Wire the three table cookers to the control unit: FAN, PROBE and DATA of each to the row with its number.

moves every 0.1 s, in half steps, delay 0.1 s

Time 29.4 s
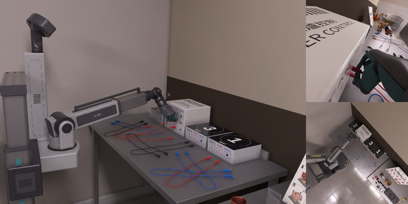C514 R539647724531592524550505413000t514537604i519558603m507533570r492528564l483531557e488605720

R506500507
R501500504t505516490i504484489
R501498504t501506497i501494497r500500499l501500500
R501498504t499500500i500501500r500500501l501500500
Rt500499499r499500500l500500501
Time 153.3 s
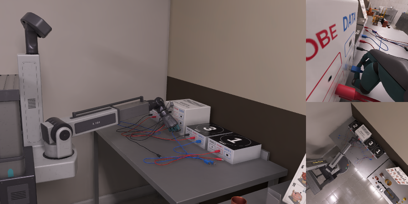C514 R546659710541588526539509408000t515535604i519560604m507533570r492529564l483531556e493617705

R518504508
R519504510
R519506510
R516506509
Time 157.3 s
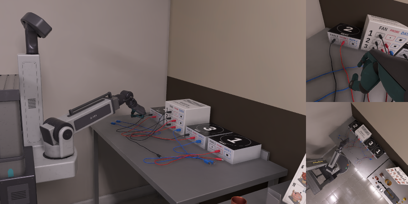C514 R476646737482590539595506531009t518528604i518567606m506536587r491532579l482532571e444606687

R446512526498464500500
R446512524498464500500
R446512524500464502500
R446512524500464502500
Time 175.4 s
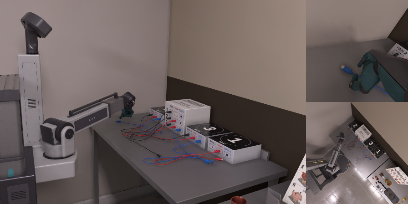C514 R448658767460592506530507595009t517528604i518568605m507536587r491531578l482532570e449614716

hold
hold
hold
R498504500502502500500
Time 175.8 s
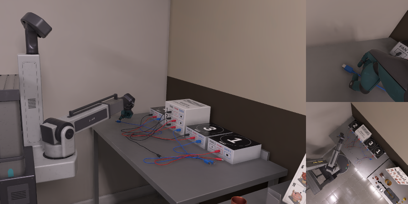C514 R447659767460591506530507595009t517528604i518568605m507536587r491531578l482532570e448616716

R493508504502506500500
R485516507500510500500
R482522510500510500500
R485524507500508500500
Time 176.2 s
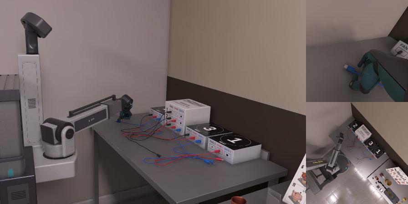C514 R444662769461591509535506593009t517528604i518568605m507536587r491531578l482532570e445618716

R491522504
R496518501
R498514500
hold
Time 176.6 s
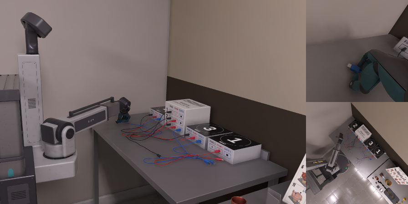C514 R442667770461592510538506592009t517528604i518567605m507536587r491531578l482532570e442622716

R500504500
Rt500502500i500499501
Rt500505500i500497501
Ri500497501
Ri500496501
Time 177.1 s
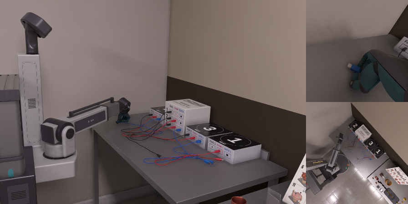C514 R442667770461592510538506592006t518530604i518565604m507536587r491531578l482532570e442623716

Rt500502500i500496500
Rt500502500i501496500
Rt500501498i500498499
Rt501508495i502492496m500499496r500499496l501500498
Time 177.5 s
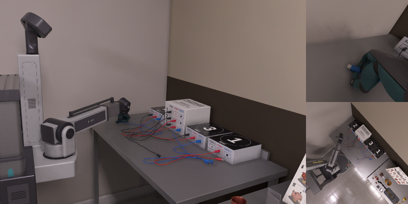C514 R442667770461592510538506592001t517533605i519561604m507536587r491531578l482532570e442623716

Rt502514492i503487492m500498496l501499496
Rm500498496r500499496l502499496
R502498498t501511495i502490495m500498496r500499496l502500496
R502488500t501507497i501493498m500498496r500499496l502500496
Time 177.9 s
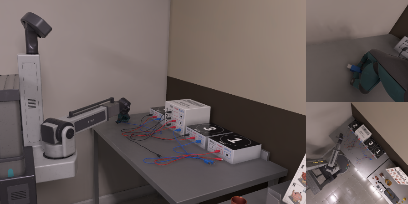C514 R442667770461592510537506593000t518534604i519559603m507534583r492530574l483531566e442623716

R502476500i501493497m500499496r500499496l501499496
R505466497500502500500t501507496m500499496r500499496l500499496
R511458494500506500500m500499496r500499496l500499496
R521458485500514500500m500499496r500499496
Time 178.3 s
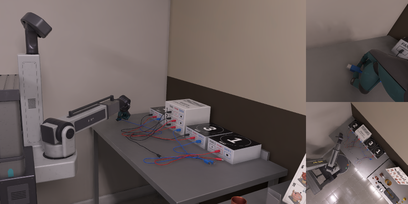C514 R442662769461592510539506592000t518534604i519560604m507533578r492529570l483530561e442619716

R532462477500524500500m500499496r500499496l501501498
R539464471500532500500m500499496r500500496
R544468466500536500500t501508496i502491495m500500497r500500496l500501499
R549474463500536500500t501510494i502489493m500500497
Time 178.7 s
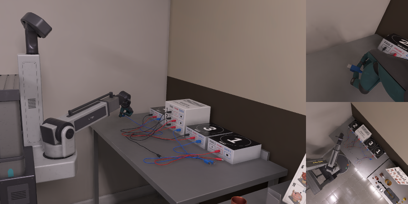C514 R449653764464592518556506582000t518534604i519560604m507532573r492528566l484531557e442612711

R553480462500536500500t501512493i502488492m500501498r500500497
R553482462498536500500t501513492i503486491m500501498
R553484462498534500500t501515491i503485491
R553486462500534500500t502517490i504484490
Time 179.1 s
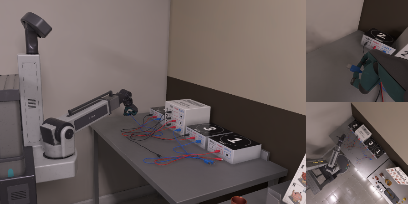C514 R461649757470592527577507564000t518535604i519560604m507532570r492528565l483531556e443608704

R553484462500536500500
R553484462498536500500
R555484460498536500500t502517489
R553486462500536500500
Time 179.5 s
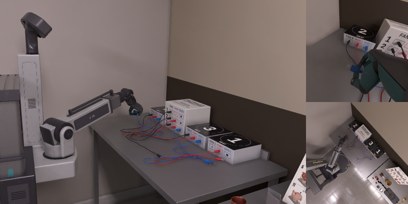C514 R473645748478591534591507541000t518535604i519559604m507533570r492528564l483531556e445605698

R553486462500536500500
R553484462498536500500
R551484462498536500500
R553486462498534500500
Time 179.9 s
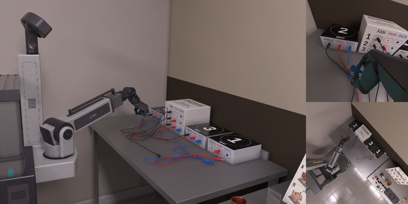C514 R485642740487591538599508514000t518535604i519559604m507533570r492528564l483531556e449602695

R553486462498534500500
R553484462500536500500t502515490i503486491
R553484462500536500500t502516490i503485491
R553486462498536500500t502517489i503484490
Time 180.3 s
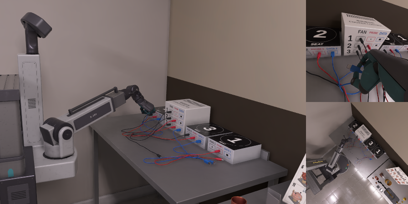C514 R497638732497591541599509487000t518535604i519559604m507533570r492528564l483531556e454599694

R553488462498536500500
R553492462500536500500
R555496462500536500500t502515490i502486491
R553500462500536500500t501510493i501490494r500500498l501500500
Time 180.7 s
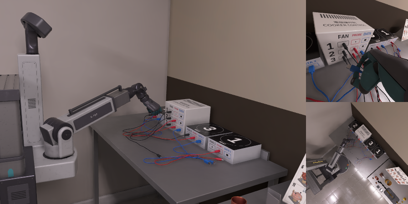C514 R509636724508591540591509461000t518535604i520559604m507533570r492528564l483531556e460596695

R553504462500536500500t501507495i500493496
R553508462498536500500
R553512462498536500500
R553516462500536500500
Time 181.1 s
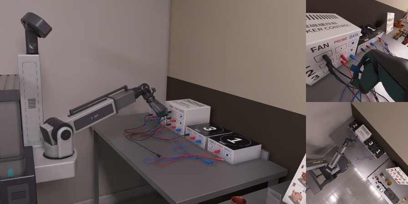C514 R521637716518592536577509437000t519535604i519560604m507533570r492528564l483531556e469596696

R553518462500534500500l500500501
R550516465500534500500
R546516468500532500500
R536520478500522500500
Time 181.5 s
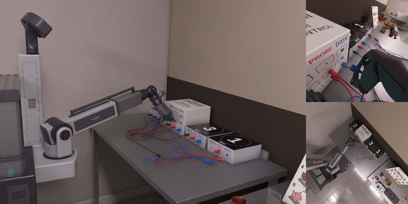C514 R532641708527591530558510419000t519535604i519560604m507533570r492528564l483531556e480599697

R526524486498514500500
R517524494
R510522500
R504514501
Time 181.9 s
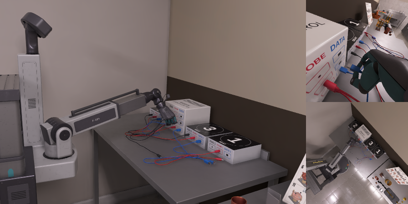C514 R537646705529592527550509414000t519535604i519560604m507533570r492528564l483531556e487603699

R502504500
hold
hold
hold
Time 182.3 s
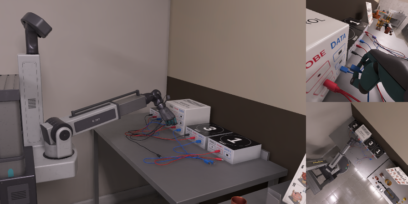C514 R537647705529592527550509414000t519535604i519560604m507533570r492528564l483531556e487605699

hold
R511500502
R520500506500498500500
R524500509
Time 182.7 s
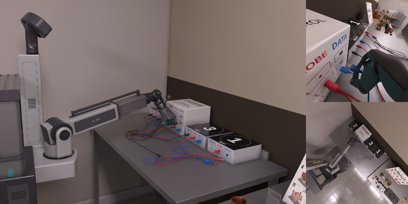C514 R538647706529592527550509414000t519535604i519560604m507533570r492528564l483531556e488605699

R522500508500498500500
R515500505
R509500504
R507500503
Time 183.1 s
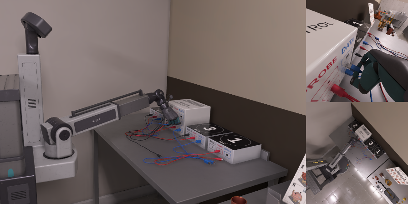C514 R543647708529592527551509415000t519535604i519560604m507533570r492528564l483531556e492605701

R509500502
R509500502
R507500503
Rt499508495i502491495
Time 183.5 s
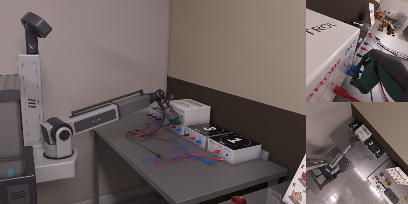C514 R544647709529592527551509415000t518535604i519560604m507533570r492528564l483531556e493605702

Rt499509495i502489494
Rt500511493i503487492
Rt501513492i503486491
R504500499t501517489i504483488
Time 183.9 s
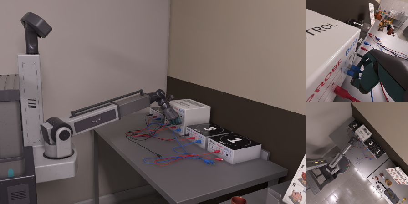C514 R544647709529592527551509415000t518535604i519560604m507533570r492528564l483531556e493604702

R506500501t502521486i505480485
R509500504t503522485i505479485
R509502506t503522485
R511502506
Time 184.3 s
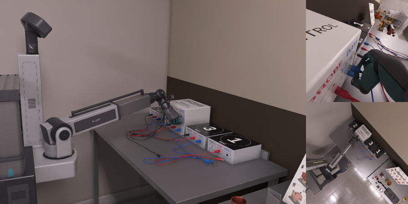C514 R545647709529592527551509415000t517535604i519559603m507533570r492528564l483531556e494604702

R513502505
R514502507
R514502509
R516502509
